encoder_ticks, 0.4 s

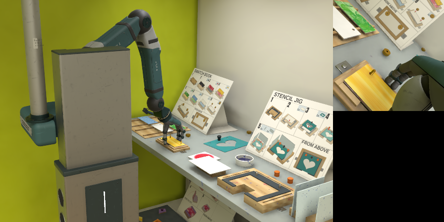R joints 77 52 120 -31 6, 191 -478 23, 6 -1 -100, 15 -99 2, 65, tips 15 7 125, 22 88 126, 4 85 126. Torso joints 696. Base. Camera -1384 461 683, 83 -48 -27, -50 -87 0
2922,2642,3415,1698,2112,65,15,7,125,22,88,126,4,85,126,696,0,0,2048

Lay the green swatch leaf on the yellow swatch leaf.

2922,2631,3421,1702,2112,68,15,6,125,21,88,126,4,88,126,696,0,0,2048
